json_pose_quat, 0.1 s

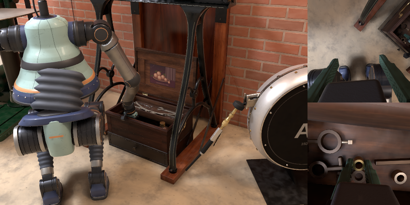R 289 -375 134, 12 -13 -98, -70 -72 1, 22. L 345 -46 571, 0 0 -100, 0 -100 0, 80. Camera -1389 -218 1182, 88 -15 -46, -19 -98 -4
{"right": {"position": [0.289, -0.375, 0.134], "rotation": [0.037, 0.923, -0.375, 0.080], "gripper": 0.022}, "left": {"position": [0.345, -0.046, 0.571], "rotation": [0.000, 1.000, 0.000, 0.000], "gripper": 0.080}}

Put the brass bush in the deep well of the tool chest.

{"right": {"position": [0.289, -0.375, 0.133], "gripper": 0.036}}
